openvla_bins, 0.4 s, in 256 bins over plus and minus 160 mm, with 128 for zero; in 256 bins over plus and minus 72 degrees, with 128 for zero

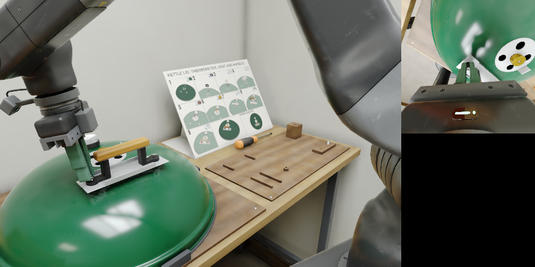R -210 71 532, 19 92 35, -1 -35 94, 7. Camera 410, -2 -93 -36

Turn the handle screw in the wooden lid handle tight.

129 129 125 127 85 111 52
